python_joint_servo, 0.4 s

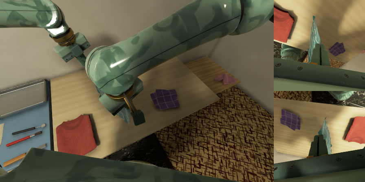R joints 116 -6 -105 112 120 -87 89, 302 69 1106, 21 -4 -98, -77 61 -19, 2. L joints 119 56 -124 102 131 -76 -70, 468 279 1106, 6 -22 -97, 77 -61 18, 2. Torso joints 429. Base. Head 8 54. Camera 111 11 1457, 58 8 -81, 14 -99 0
right.servo_j([2.016, -0.104, -1.840, 1.951, 2.092, -1.519, 1.551])
right.gripper.move(0.002)
left.servo_j([2.069, 0.975, -2.161, 1.784, 2.286, -1.325, -1.219])
left.gripper.move(0.002)
torso.move(0.429)
base.move(0.000, 0.000, 0.000)
head.move(0.140, 0.942)

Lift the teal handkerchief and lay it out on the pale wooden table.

right.servo_j([2.003, -0.104, -1.852, 1.954, 2.072, -1.511, 1.554])
right.gripper.move(0.000)
left.servo_j([2.051, 0.970, -2.159, 1.777, 2.274, -1.311, -1.226])
left.gripper.move(0.000)
head.move(0.139, 0.941)
